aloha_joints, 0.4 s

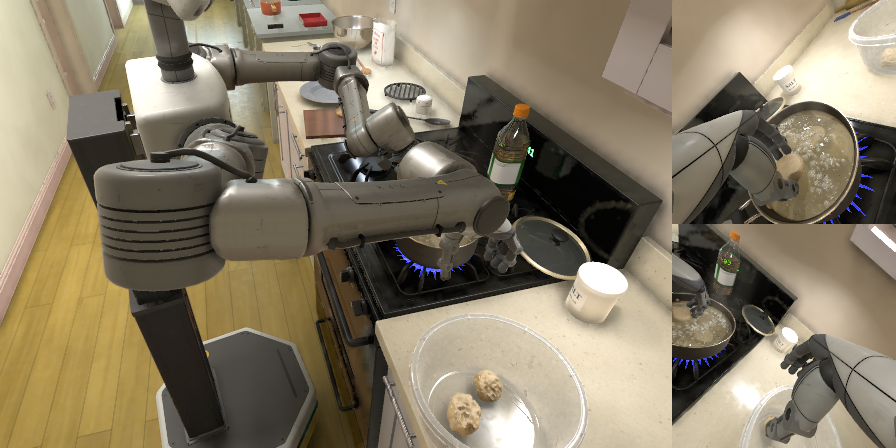R joints 68 131 -79 119 -74 40 -172, 408 -513 1190, 0 0 -100, 100 -6 0, 77, tips 11 4 134, 25 98 136, 6 98 135, -11 98 131. L joints 87 14 -82 106 47 -72 80, 524 -236 1067, 0 0 -100, -79 61 0, 38, tips 14 -22 134, 25 -76 135, 6 -77 136, -11 -70 131. Torso joints 806. Base. Camera -5 -901 1701, 31 71 -63, 91 -40 0
[1.521, 0.242, -1.440, 1.846, 0.817, -1.262, 1.389, 0.36, 0.014, -0.022, 0.134, 0.025, -0.076, 0.135, 0.006, -0.077, 0.136, -0.011, -0.070, 0.131, 1.194, 2.292, -1.375, 2.082, -1.292, 0.704, -3.002, 0.75, 0.011, 0.004, 0.134, 0.025, 0.098, 0.136, 0.006, 0.098, 0.135, -0.011, 0.098, 0.131, 0.806, 0.000, 0.000, 0.000]

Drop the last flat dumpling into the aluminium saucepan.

[1.521, 0.243, -1.439, 1.846, 0.817, -1.262, 1.389, 0.33, 0.014, -0.024, 0.134, 0.025, -0.075, 0.135, 0.006, -0.076, 0.136, -0.011, -0.070, 0.131, 1.195, 2.293, -1.376, 2.081, -1.291, 0.703, -3.004, 0.74, 0.011, 0.005, 0.134, 0.025, 0.097, 0.136, 0.006, 0.098, 0.135, -0.011, 0.098, 0.131, 0.806, 0.000, 0.000, 0.000]
